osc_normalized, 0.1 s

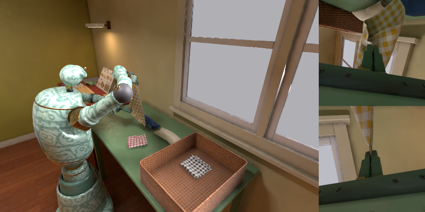R 520 -94 437, 77 34 -55, -39 92 2, 2. L 472 -35 193, 56 -75 -35, 81 58 4, 2. Base. Camera -72 -1158 819, 54 72 -43, 80 -60 0

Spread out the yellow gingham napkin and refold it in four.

[-0.019, 0.010, -0.002, -0.002, 0.037, -0.097, 1.00, -0.009, 0.056, 0.032, 0.044, 0.023, -0.016, 1.00, 0.000, 0.000, 0.000]
